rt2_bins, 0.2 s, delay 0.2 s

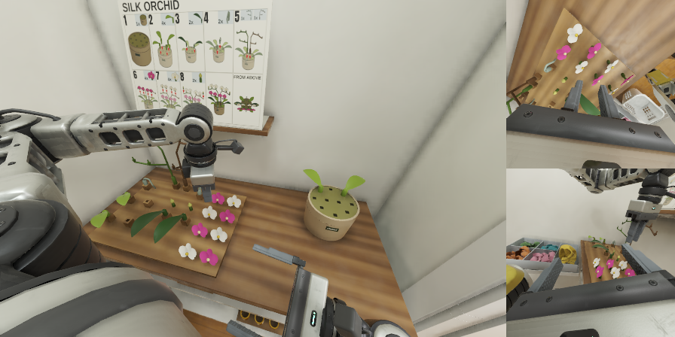R 202 125 180, -24 97 2, 88 21 42, 110. L 313 346 191, 6 13 -99, -68 -72 -14, 30. Base. Head 35 36. Camera 111 51 519, 66 47 -59, 58 -82 0

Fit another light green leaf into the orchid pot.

0 128 128 128 128 128 128 0 104 151 123 123 128 157 185 128 128 128 128 128
